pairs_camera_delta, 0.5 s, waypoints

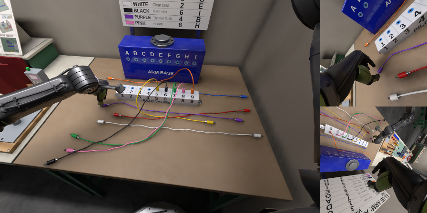R 74 -393 384, -10 -21 97, -68 72 9, 15, tips 15 26 124, 15 68 125, 6 44 74, -10 40 66, -21 39 60. L -249 -27 628, -23 64 73, -1 75 -66, 14, tips 15 -26 125, 15 -68 126, 7 -43 74, -10 -40 66, -22 -39 59. Base. Head -8 49. Camera 504, 0 -66 -75

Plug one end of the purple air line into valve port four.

R: position x=+1 y=+0 z=+0 grip=+1 thumb thumb_x=+0 thumb_y=+0 thumb_z=+0 index index_x=+0 index_y=-1 index_z=+0 middle middle_x=+0 middle_y=+0 middle_z=+0 ring ring_x=+0 ring_y=+0 ring_z=+0 little little_x=+0 little_y=+0 little_z=+0 | L: position x=-1 y=+10 z=+27 rotation rx=-3.4 ry=-32.5 rz=+4.4 grip=+1 thumb thumb_x=+0 thumb_y=+0 thumb_z=+0 index index_x=+0 index_y=+0 index_z=+0 middle middle_x=+0 middle_y=+0 middle_z=-1 ring ring_x=+0 ring_y=+0 ring_z=+0 little little_x=+1 little_y=+0 little_z=+0 | base forward=+0 left=+0 turn_left=+0.0
